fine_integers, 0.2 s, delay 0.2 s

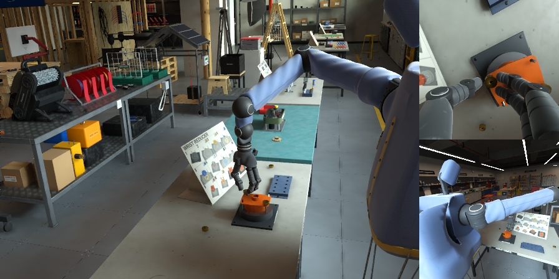R 641 -326 109, 0 0 -100, -88 47 0, 26, tips 0 -26 176, 15 23 178, -15 23 178. Base. Camera 282 1134 871, 31 -89 -33, -95 -31 -5
64121,-32627,10903,16124,-26908,-18,2616,0,-2556,17646,1517,2290,17767,-1517,2329,17794,0,0,0

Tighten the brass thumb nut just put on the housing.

64155,-32445,10967,24901,-19071,-30,2608,0,-2498,17565,1517,2326,17778,-1517,2302,17821,-3,-1,2
